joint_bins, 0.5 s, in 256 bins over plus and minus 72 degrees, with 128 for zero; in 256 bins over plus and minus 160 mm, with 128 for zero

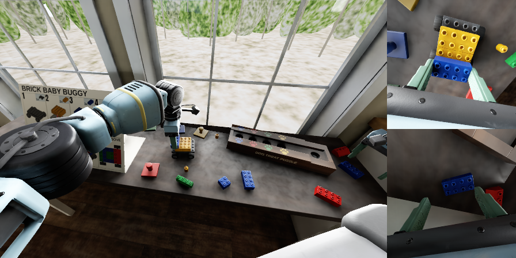R joints 125 100 -103 85 -91 84 -108, 326 -688 862, -1 0 -100, 100 6 -1, 81. L joints 117 -9 -97 41 94 -84 -55, 610 -48 870, 1 -1 -100, -97 26 -1, 62. Torso joints 383. Base. Camera 202 -21 1293, 72 -18 -67, -25 -97 0

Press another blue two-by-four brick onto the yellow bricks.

121 123 121 126 130 114 128 189 129 130 129 132 128 127 130 175 128 128 128 128
